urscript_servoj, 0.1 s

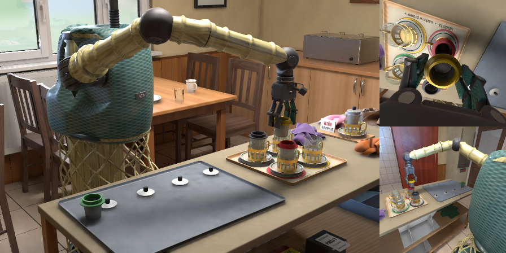R joints 115 5 61 77 -57 -73 70, 801 149 195, -1 0 -100, -17 -99 1, 72. Torso joints 620. Base. Camera 1636 -1311 669, -63 72 -29, 75 66 -1
servoj([2.0129, 0.0914, 1.0604, 1.3510, -1.0021, -1.2722, 1.2226])
rq_move(91)
set_torso([0.620])
set_base([0.000, 0.000, 0.0000])

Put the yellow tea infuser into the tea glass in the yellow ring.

servoj([1.9752, -0.0275, 1.0835, 1.1747, -0.9840, -1.3167, 1.1937])
rq_move(100)
set_base([0.000, 0.000, -0.0001])
